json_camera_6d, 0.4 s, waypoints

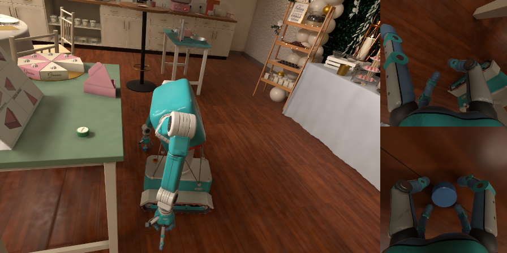R -415 200 2102, -15 84 53, -20 -55 81, 69, tips 0 -41 123, 41 0 123, 0 41 123, -41 0 123. L -120 451 1000, -15 84 52, -99 -11 -10, 25, tips 0 19 123, 92 0 112, 0 -19 123, -96 0 109. Base. Camera 1346, 15 -84 -52
{"right": {"position": [-0.415, 0.200, 2.102], "rotation": [-0.968, -0.012, -0.251, -0.204, -0.546, 0.813], "gripper": 0.069, "thumb": [0.000, -0.041, 0.123], "index": [0.041, 0.000, 0.123], "middle": [0.000, 0.041, 0.123], "ring": [-0.041, 0.000, 0.123]}, "left": {"position": [-0.120, 0.451, 1.000], "rotation": [0.027, 0.525, -0.851, -0.988, -0.114, -0.101], "gripper": 0.025, "thumb": [0.000, 0.019, 0.123], "index": [0.092, 0.000, 0.112], "middle": [0.000, -0.019, 0.123], "ring": [-0.096, 0.000, 0.109]}, "base": [0.000, 0.000, 0.000]}

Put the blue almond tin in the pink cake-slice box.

{"right": {"position": [-0.414, 0.201, 2.102], "rotation": [-0.968, -0.012, -0.251, -0.204, -0.546, 0.813], "gripper": 0.043, "thumb": [0.000, -0.027, 0.123], "index": [0.028, 0.000, 0.123], "middle": [0.000, 0.028, 0.123], "ring": [-0.028, 0.000, 0.123]}, "left": {"position": [-0.120, 0.451, 1.000], "rotation": [0.027, 0.525, -0.851, -0.988, -0.114, -0.101], "gripper": 0.024, "thumb": [0.000, 0.020, 0.123], "index": [0.095, 0.000, 0.109], "middle": [0.000, -0.019, 0.123], "ring": [-0.095, 0.000, 0.109]}, "base": [0.000, 0.000, 0.000]}
